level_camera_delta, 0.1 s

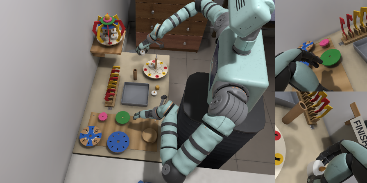R 28 987 1028, -6 98 20, -96 0 -29, 30, tips 13 16 104, 18 58 106, 3 58 105. L 25 990 548, -13 94 33, 98 7 16, 72, tips 13 3 105, 18 -82 106, 4 -82 106. Base. Camera 1082, 0 81 58, 100 0 0

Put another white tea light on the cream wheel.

R512479449500514499485t500510498i500494499m500496499 L500500500500500500501i500500500m500500500 B500500500
